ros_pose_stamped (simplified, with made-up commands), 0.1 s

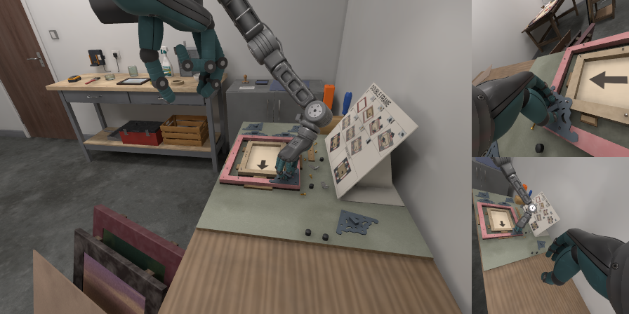R 381 -401 1299, 0 0 -100, 57 82 0, 34, tips 15 22 124, 24 71 125, 6 71 125, -10 40 66. L 420 27 893, 1 0 -100, 51 86 0, 22, tips 15 -29 124, 23 -66 125, 6 -66 125, -10 -40 66. Base. Camera 598 -671 1392, -41 75 -52, 89 45 -5
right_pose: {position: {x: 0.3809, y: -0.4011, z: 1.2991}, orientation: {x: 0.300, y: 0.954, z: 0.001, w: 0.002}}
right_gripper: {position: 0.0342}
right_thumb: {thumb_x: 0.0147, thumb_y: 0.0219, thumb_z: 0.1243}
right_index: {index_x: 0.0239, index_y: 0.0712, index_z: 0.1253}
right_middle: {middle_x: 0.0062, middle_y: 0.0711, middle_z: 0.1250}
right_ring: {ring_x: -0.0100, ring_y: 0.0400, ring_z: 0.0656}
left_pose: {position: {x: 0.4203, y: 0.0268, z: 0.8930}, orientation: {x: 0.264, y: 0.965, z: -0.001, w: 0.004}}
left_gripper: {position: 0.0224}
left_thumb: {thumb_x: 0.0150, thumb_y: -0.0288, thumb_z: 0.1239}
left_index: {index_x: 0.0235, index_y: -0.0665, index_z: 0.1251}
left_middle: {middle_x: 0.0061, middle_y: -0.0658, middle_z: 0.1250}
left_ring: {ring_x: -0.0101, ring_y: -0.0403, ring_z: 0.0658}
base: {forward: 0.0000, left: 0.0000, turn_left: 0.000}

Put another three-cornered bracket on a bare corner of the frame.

right_pose: {position: {x: 0.3809, y: -0.4009, z: 1.2990}, orientation: {x: 0.300, y: 0.954, z: 0.001, w: 0.002}}
right_gripper: {position: 0.0341}
right_thumb: {thumb_x: 0.0148, thumb_y: 0.0220, thumb_z: 0.1243}
right_index: {index_x: 0.0239, index_y: 0.0711, index_z: 0.1253}
right_ring: {ring_x: -0.0100, ring_y: 0.0399, ring_z: 0.0657}
left_pose: {position: {x: 0.4142, y: 0.0368, z: 0.9064}, orientation: {x: 0.264, y: 0.965, z: -0.001, w: 0.003}}
left_gripper: {position: 0.0111}
left_thumb: {thumb_x: 0.0155, thumb_y: -0.0329, thumb_z: 0.1228}
left_index: {index_x: 0.0230, index_y: -0.0639, index_z: 0.1250}
left_middle: {middle_x: 0.0061, middle_y: -0.0637, middle_z: 0.1244}
left_ring: {ring_x: -0.0101, ring_y: -0.0403, ring_z: 0.0644}
